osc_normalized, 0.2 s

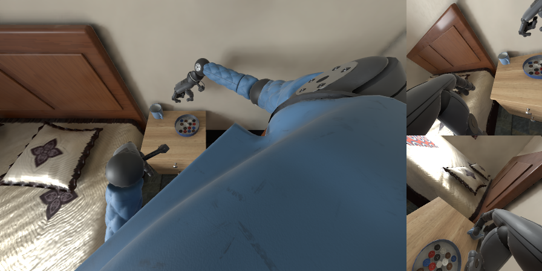R 556 -364 253, 0 0 -100, 71 70 0, 16, tips 17 24 107, 26 69 109, 6 44 75, -13 40 67. L 365 -13 360, 0 0 -100, -100 0 0, 96, tips 17 13 122, 29 -106 123, 6 -107 125, -18 -107 121. Camera 87 -49 845, 35 -35 -87, -70 -71 0

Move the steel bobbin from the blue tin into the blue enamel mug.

[-0.001, 0.002, -0.255, 0.000, 0.000, 0.000, 0.66, 0.000, 0.000, 0.000, 0.000, 0.000, 0.000, 0.000, 0.000, 0.000, 0.000, 0.000, 0.000, 0.000, 0.000, 0.000, 0.000, 0.000, 0.000, -1.00, 0.000, 0.000, 0.000, 0.000, 0.000, 0.000, 0.000, 0.000, 0.000, 0.000, 0.000, 0.000]
